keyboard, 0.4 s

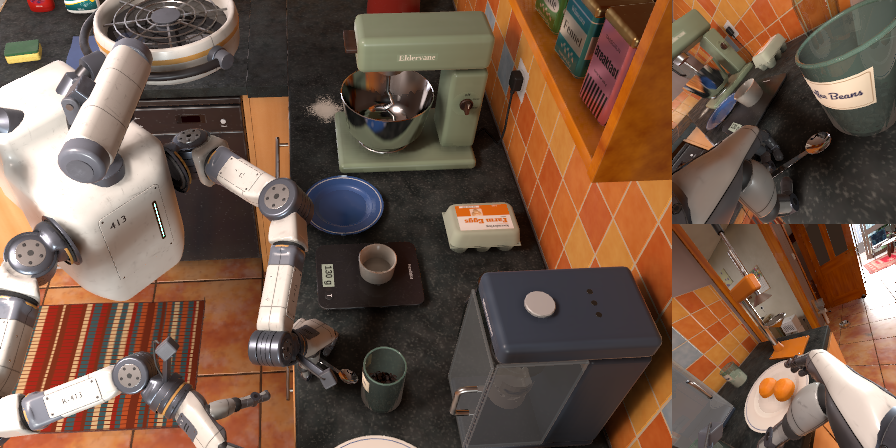R -98 959 429, 91 37 18, 19 1 -98, 96, tips 15 -12 123, 21 106 124, 4 106 125, -13 107 122, -28 104 102. L -24 1117 637, 2 100 3, -57 3 -82, 14, tips 17 -26 106, 17 -68 108, 6 -43 75, -10 -40 67, -21 -39 60. Camera 1112, 1 75 67, 100 -1 0

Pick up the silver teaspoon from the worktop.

L> r2 x9 thumb 1 -6 -2 index 1 7 -2 middle 1 0 -5 ring 0 0 -5 little 1 0 -3
